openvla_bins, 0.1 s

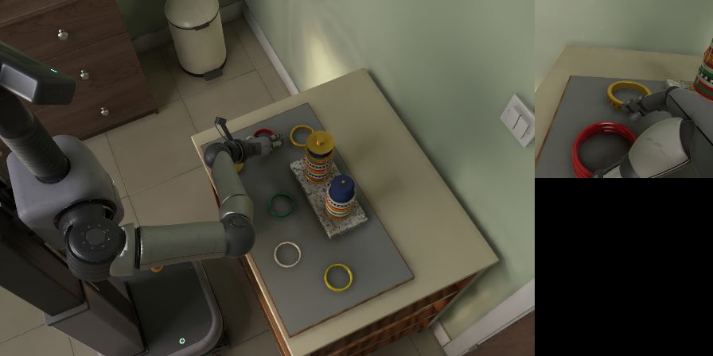R -11 -112 1506, 11 -24 96, 99 -1 -12, 81, tips 13 -8 104, 20 86 105, 5 86 105, -8 34 55. Base. Camera 2117, -5 -47 -88

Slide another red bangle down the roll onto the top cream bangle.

128 128 129 128 128 128 255 128 128 128 128 128 128 128 128 128 128 128 128 128 128 128
